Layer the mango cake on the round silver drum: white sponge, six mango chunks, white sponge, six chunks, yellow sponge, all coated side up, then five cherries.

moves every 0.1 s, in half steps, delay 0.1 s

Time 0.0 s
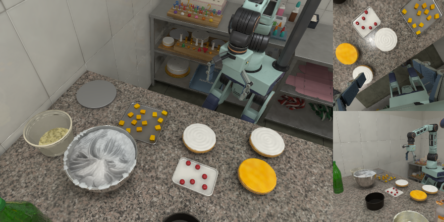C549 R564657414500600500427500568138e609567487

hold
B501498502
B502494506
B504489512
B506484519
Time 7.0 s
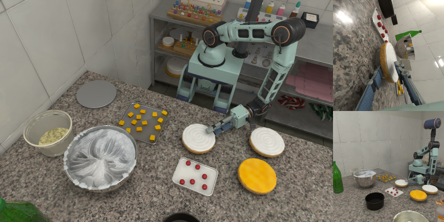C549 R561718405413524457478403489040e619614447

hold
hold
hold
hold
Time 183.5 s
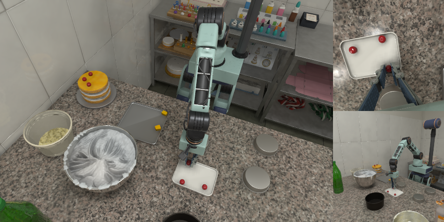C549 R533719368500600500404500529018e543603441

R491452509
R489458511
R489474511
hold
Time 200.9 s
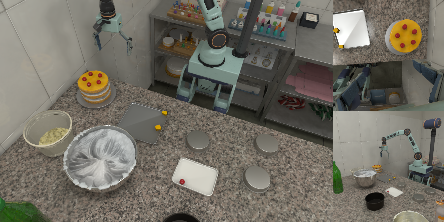C549 R445668484500600500402500520138e528576505

hold
hold
hold
hold
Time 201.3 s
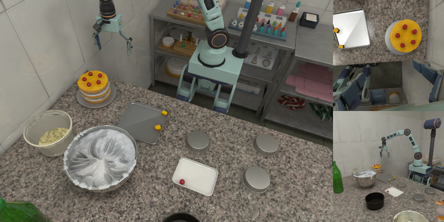C549 R445668484500600500402500520138e528576505

done
